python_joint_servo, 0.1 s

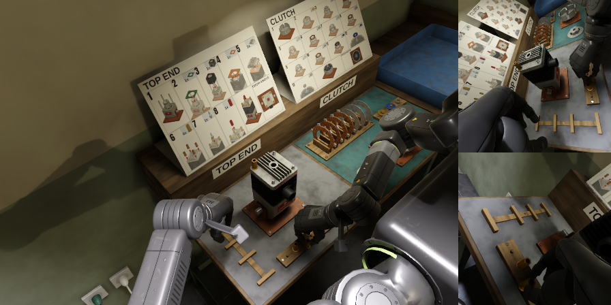R joints 55 22 -101 128 13 -86 80, 266 27 896, 0 0 -100, 88 48 0, 1, tips 15 34 124, 17 56 126, 6 44 71, -10 40 63, -21 39 57. L joints 104 81 -102 129 102 -54 -16, 338 238 1091, 0 0 -100, -50 87 0, 13, tips 15 -27 124, 15 -67 126, 7 -43 74, -10 -40 66, -21 -39 60. Torso joints 393. Base. Camera -42 435 1787, 58 -37 -72, -62 -78 -10
right.servo_j([0.962, 0.390, -1.763, 2.241, 0.234, -1.496, 1.403])
right.gripper.move(0.001)
right.move_thumb(0.015, 0.034, 0.124)
right.move_index(0.017, 0.056, 0.126)
right.move_middle(0.006, 0.044, 0.071)
right.move_ring(-0.010, 0.040, 0.063)
right.move_little(-0.021, 0.039, 0.057)
left.servo_j([1.816, 1.412, -1.785, 2.244, 1.786, -0.943, -0.275])
left.gripper.move(0.013)
left.move_thumb(0.015, -0.027, 0.124)
left.move_index(0.015, -0.067, 0.126)
left.move_middle(0.007, -0.043, 0.074)
left.move_ring(-0.010, -0.040, 0.066)
left.move_little(-0.021, -0.039, 0.060)
torso.move(0.393)
base.move(0.000, 0.000, 0.000)

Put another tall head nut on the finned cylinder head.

right.servo_j([0.969, 0.388, -1.753, 2.256, 0.248, -1.512, 1.401])
right.gripper.move(0.000)
right.move_thumb(0.017, 0.048, 0.120)
right.move_index(0.019, 0.042, 0.120)
right.move_middle(0.006, 0.044, 0.069)
right.move_ring(-0.010, 0.040, 0.061)
right.move_little(-0.020, 0.040, 0.055)
left.move_thumb(0.015, -0.028, 0.124)
left.move_index(0.015, -0.066, 0.126)
left.move_middle(0.007, -0.043, 0.075)
